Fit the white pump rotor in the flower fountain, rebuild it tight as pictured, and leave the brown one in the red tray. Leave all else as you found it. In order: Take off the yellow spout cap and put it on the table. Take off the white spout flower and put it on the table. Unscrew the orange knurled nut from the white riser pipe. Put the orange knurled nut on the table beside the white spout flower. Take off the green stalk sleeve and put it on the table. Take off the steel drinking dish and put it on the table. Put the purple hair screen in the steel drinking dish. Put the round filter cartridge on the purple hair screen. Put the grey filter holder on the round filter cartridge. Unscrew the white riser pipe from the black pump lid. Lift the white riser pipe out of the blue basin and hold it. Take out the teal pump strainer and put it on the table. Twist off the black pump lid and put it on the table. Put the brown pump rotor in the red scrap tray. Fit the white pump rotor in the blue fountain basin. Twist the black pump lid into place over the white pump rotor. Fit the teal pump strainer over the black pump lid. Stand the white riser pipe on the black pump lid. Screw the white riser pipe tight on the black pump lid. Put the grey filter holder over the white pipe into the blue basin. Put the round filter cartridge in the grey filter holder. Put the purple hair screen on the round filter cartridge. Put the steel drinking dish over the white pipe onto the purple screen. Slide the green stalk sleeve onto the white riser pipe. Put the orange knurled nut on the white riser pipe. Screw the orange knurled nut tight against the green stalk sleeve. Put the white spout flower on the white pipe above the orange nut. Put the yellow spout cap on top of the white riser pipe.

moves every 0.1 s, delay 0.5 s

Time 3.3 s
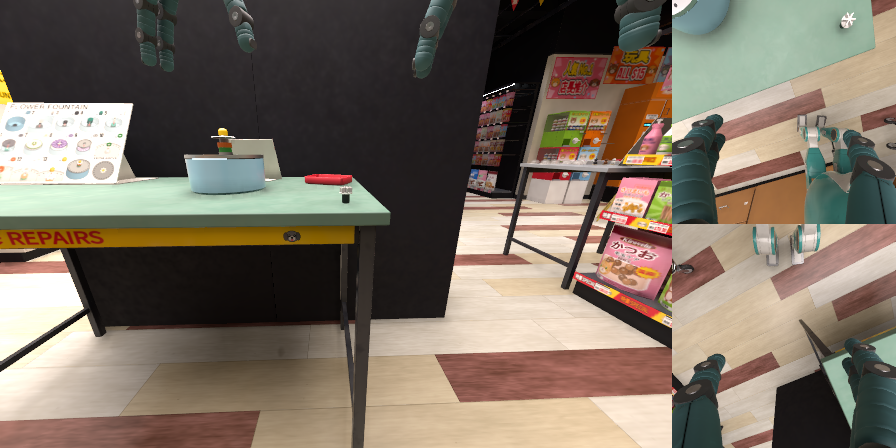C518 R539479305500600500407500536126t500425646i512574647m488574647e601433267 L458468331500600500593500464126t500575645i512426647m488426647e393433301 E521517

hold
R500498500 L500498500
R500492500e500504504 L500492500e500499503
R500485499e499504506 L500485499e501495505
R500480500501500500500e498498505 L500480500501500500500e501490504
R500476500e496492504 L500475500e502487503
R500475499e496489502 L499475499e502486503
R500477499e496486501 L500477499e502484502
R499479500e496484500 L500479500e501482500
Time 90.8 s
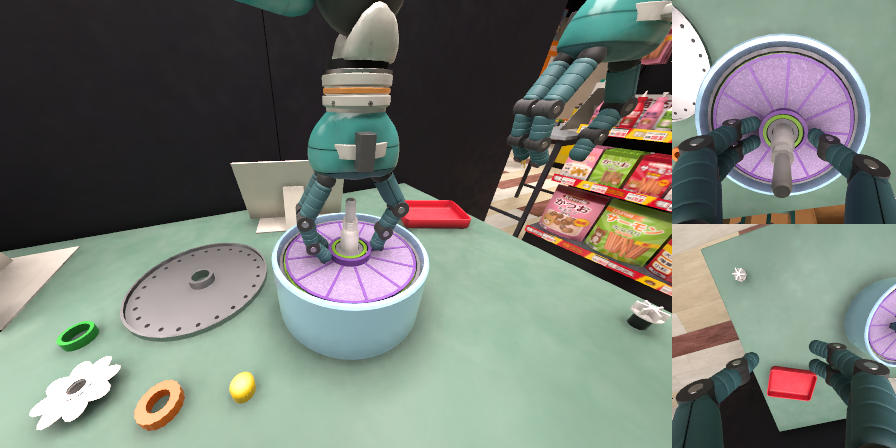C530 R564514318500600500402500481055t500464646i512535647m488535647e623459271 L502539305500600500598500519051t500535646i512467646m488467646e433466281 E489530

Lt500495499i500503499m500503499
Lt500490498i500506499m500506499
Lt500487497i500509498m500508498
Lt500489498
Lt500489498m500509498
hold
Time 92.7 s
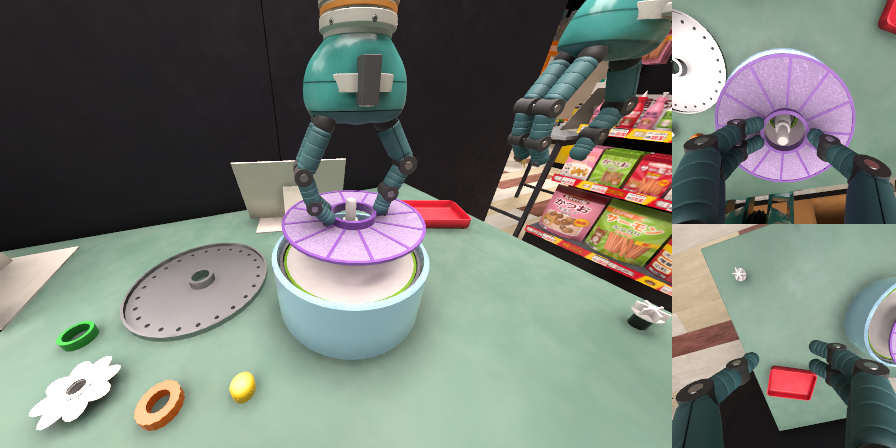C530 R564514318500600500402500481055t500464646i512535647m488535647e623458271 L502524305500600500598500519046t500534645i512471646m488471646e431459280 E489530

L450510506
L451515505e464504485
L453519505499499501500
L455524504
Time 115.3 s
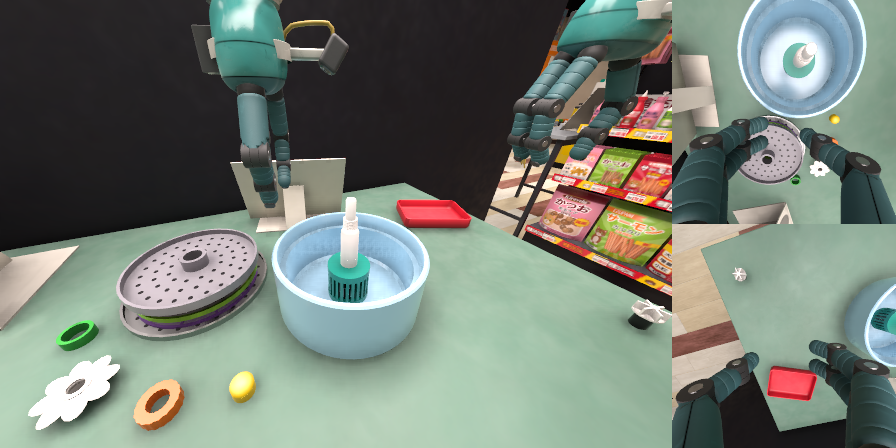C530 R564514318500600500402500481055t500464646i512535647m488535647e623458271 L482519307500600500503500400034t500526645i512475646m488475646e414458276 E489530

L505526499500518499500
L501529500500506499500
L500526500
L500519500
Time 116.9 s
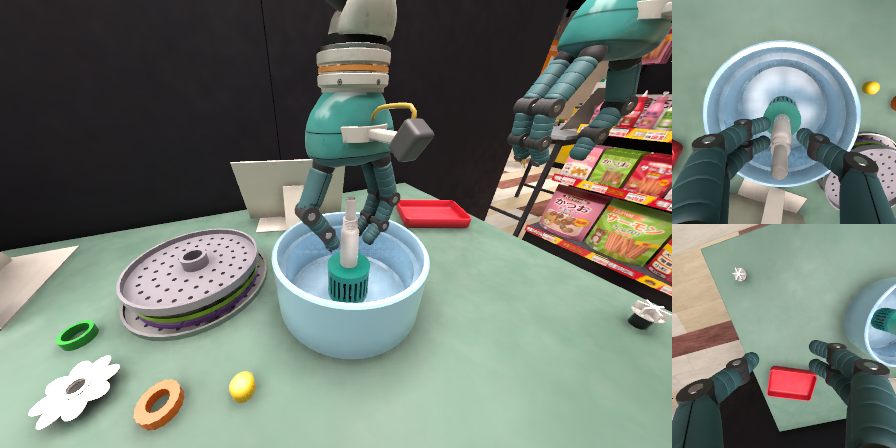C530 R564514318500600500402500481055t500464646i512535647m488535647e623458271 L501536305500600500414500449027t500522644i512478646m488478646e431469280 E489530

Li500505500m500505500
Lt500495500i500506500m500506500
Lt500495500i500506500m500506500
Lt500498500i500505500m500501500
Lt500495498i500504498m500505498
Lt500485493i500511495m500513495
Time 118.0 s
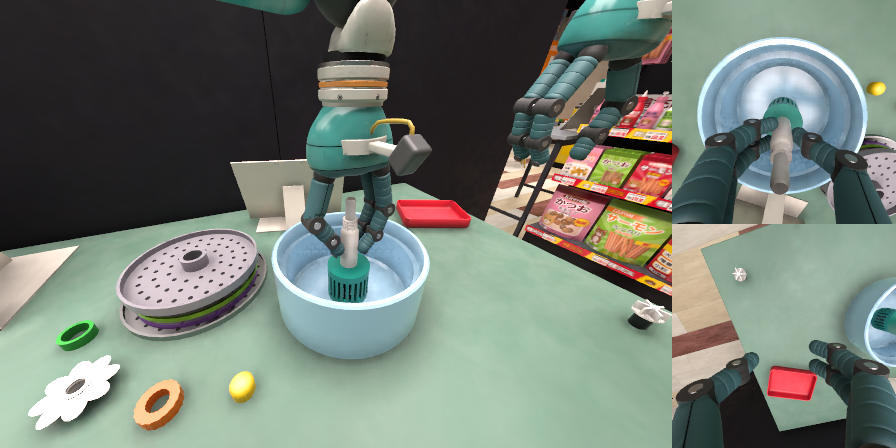C530 R564514318500600500402500481055t500464646i512535647m488535647e623458271 L501538305500600500414500449014t500516646i512486647m488484647e431470280 E489530

L500500500500476500500
L501500499500451500500
L501500499499443500500t500480490i500514494m500518493
L500500500499443500500t500478488i500515493m500521491
L500500500500443500500t500476487i500517492m500523490
L500500500500442500500
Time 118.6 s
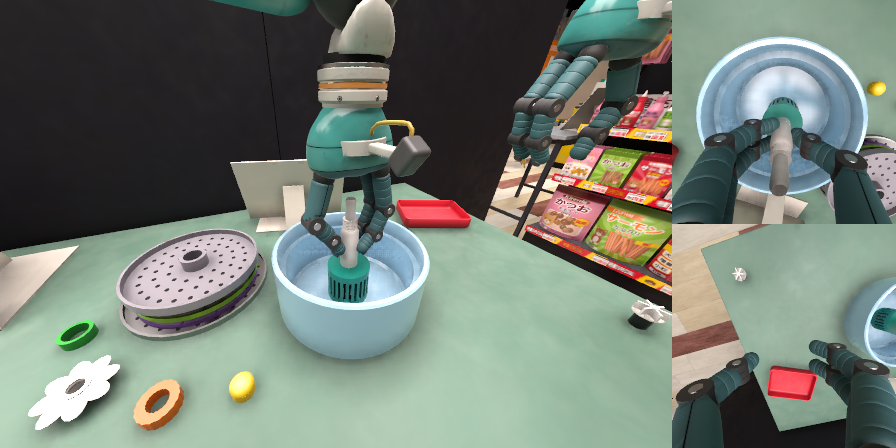C530 R564514318500600500402500481055t500464646i512535647m488535647e623458271 L501538305500600500417500445011t500515645i512487646m488485647e431470280 E489530

L500499500500442500500m500522490
L500499500500442500500
L500500500499443500500
L499500500499443500500
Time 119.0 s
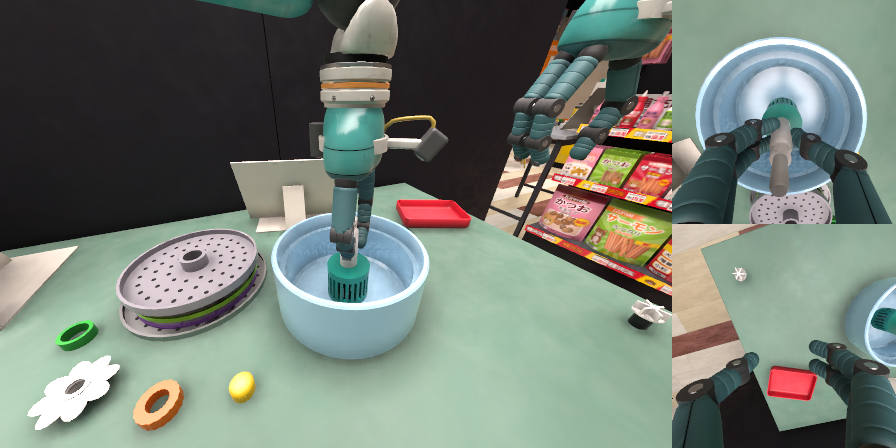C530 R564514318500600500402500481055t500464646i512535647m488535647e623458271 L502538304500600500487500401011t500514645i512488646m488485647e431471280 E489530

L499500500500443500500
L499500500500443500500
L499499500500443500500
L499499499500442500500
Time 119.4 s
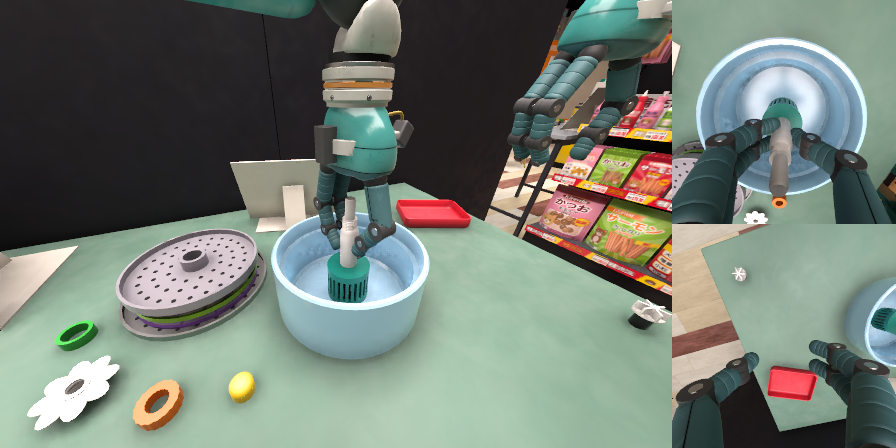C530 R564514318500600500402500481055t500464646i512535647m488535647e623458271 L502538305500600500568500427010t500514645i512488646m488485647e432472280 E489530

L499500499500442499500
L499500499499443499500
L499499499499443500500
L499499499500443500500
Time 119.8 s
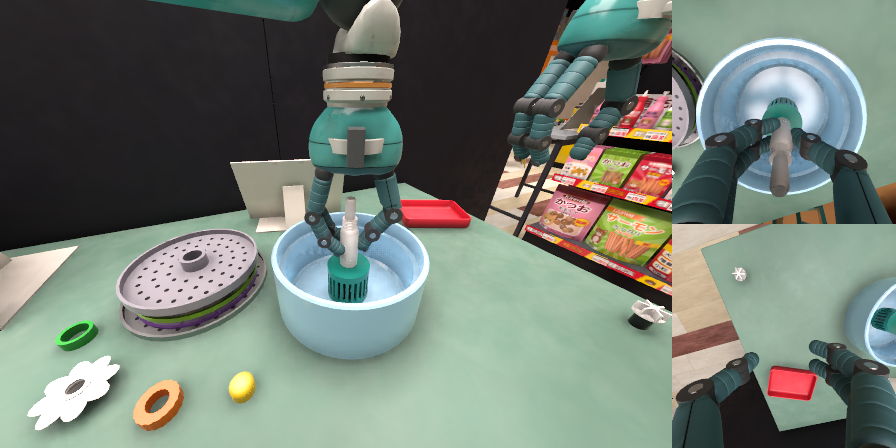C530 R564514318500600500402500481055t500464646i512535647m488535647e623458271 L502538305500600500600500505010t500514645i512488646m488485646e432474280 E489530

L499500498500443500500
L499500498500443500500
L500499499500443500500
L500499498500443500500e499502499
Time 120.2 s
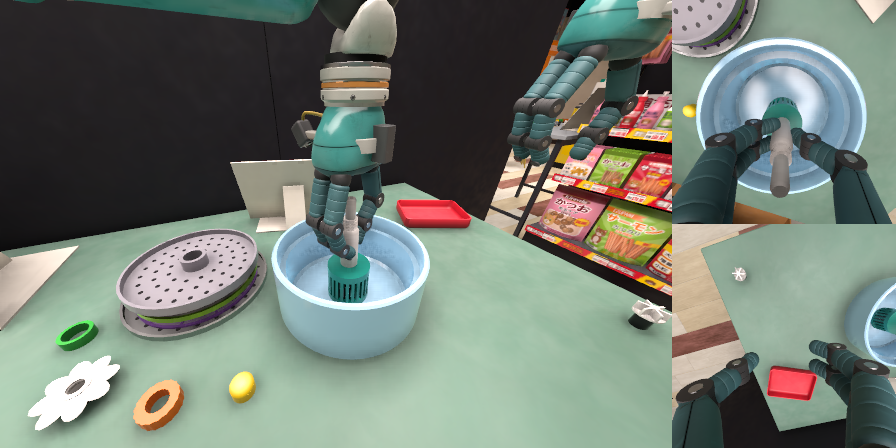C530 R564514318500600500402500481055t500464646i512535647m488535647e623458271 L502538306500600500560500580010t500514645i512488646m488485646e431476280 E489530

L500499498500443499500
L500499499500443499500
L500498499499442500500
L501497499499446500500
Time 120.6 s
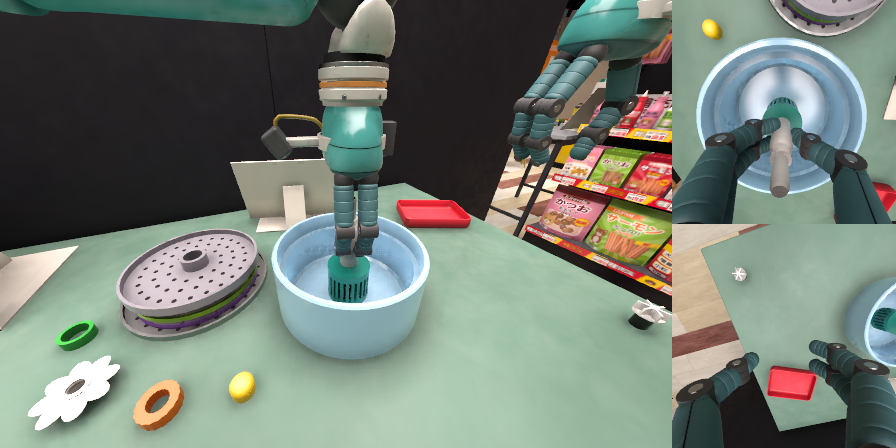C530 R564514318500600500402500481055t500464646i512535647m488535647e623458271 L501538306500600500477500597010t500514645i512488646m488485646e431478279 E489530

L501497500500467500500
hold
L500498500
hold
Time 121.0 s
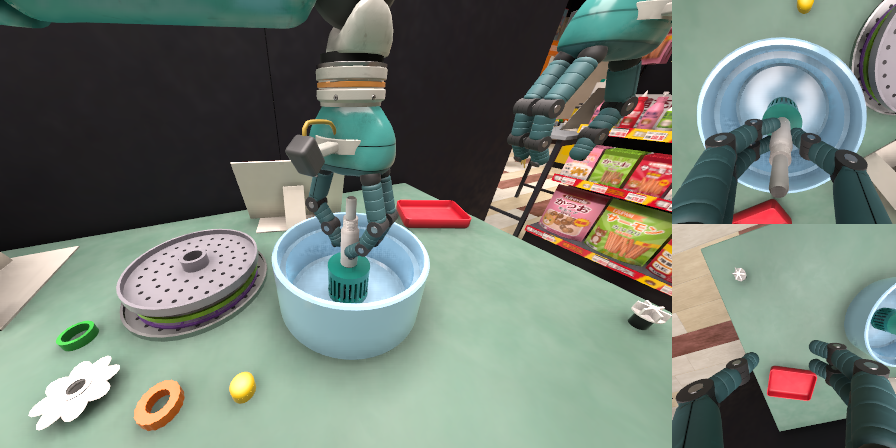C530 R564514318500600500402500481055t500464646i512535647m488535647e623458271 L501538305500600500411500545010t500514645i512488646m488485646e431480279 E489530

L500500500500500500500
hold
hold
hold
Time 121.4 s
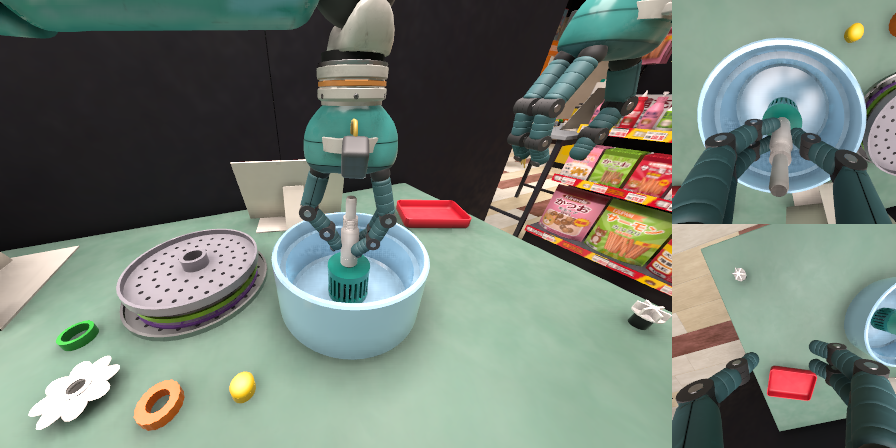C530 R564514318500600500402500481055t500464646i512535647m488535647e623458271 L501537305500600500400500506010t500514645i512488646m488485646e431481279 E489530

Lt500479489i500514494m500519492
Lt500491496i500506498m500508497
Lt500501500i500499500m500499500
Lt500502500i500498500m500498500
Lt500503500i500497500m500497500
Lt500503500i500496500m500497500
Lt500505500i500494500m500496500
Li500493500m500497500
Li500496501
hold
L500500500500501500500
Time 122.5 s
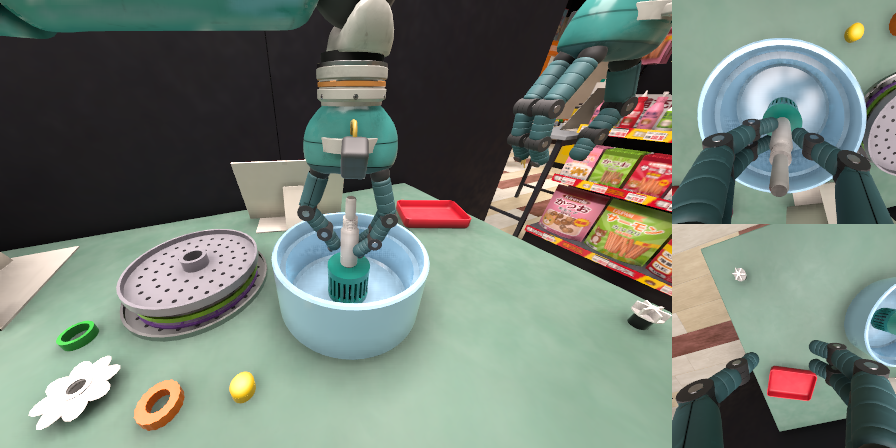C530 R564514318500600500402500481055t500464646i512535647m488535647e623458271 L501537305500600500400500506017t500517645i512485646m488482647e431482279 E489530

L500500500500519500500
L501499501500541500500
L501499502500552500500
L500500501501554500500
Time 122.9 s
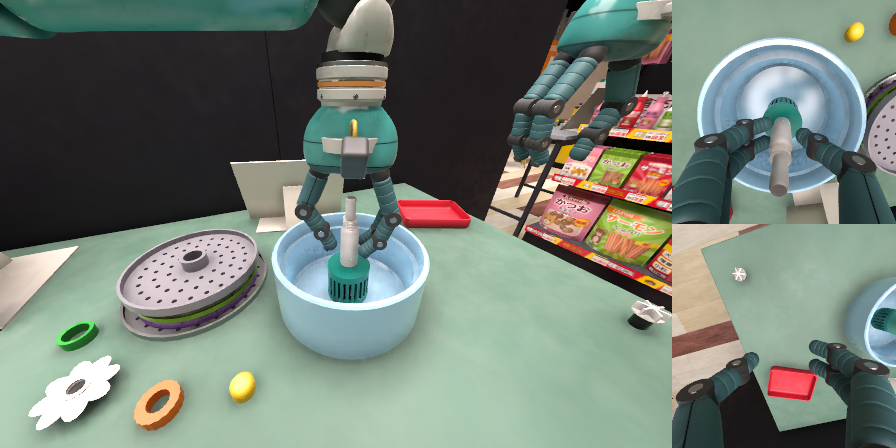C530 R564514318500600500402500481055t500464646i512535647m488535647e623458271 L501537305500600500400500506026t500522645i512479647m488479647e431482279 E489530

L500500500501555500500
L501499500500555500500
L501500501500555500500
L501500501500555500500
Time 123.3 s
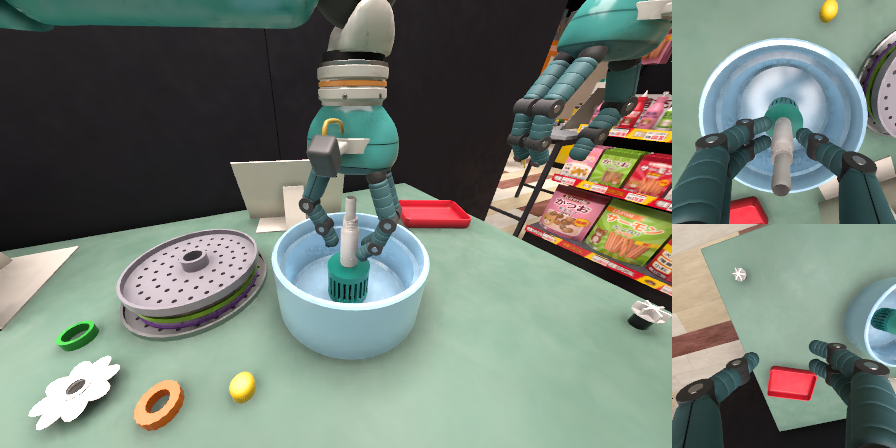C530 R564514318500600500402500481055t500464646i512535647m488535647e623458271 L502537305500600500411500546026t500522645i512479647m488479647e431480279 E489530

L501500500500555500500
L500500500501555500500
L500500500501555500500
L501499499500555500500
